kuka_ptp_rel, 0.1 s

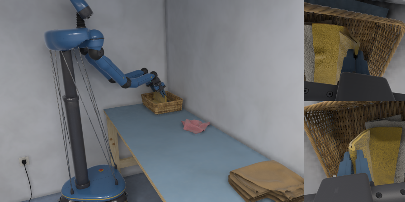R joints -20 36 62 -10 -74 113, 708 -32 148, 43 -2 -90, -90 5 -43, 11. L joints 0 32 69 1 -76 87, 718 214 146, 43 -2 -90, 90 -4 43, 5. Torso joints 768. Base. Camera -343 -2194 788, 38 88 -28, 91 -41 -5

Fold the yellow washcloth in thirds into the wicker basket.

R: PTP_REL {A1 0.10, A2 -0.10, A3 -0.60, A4 0.01, A5 0.71, A6 0.02}
R: GRIP(6.4)
L: PTP_REL {A1 0.02, A2 0.57, A3 -1.44, A4 0.06, A5 0.15, A6 0.06}
L: GRIP(4.2)
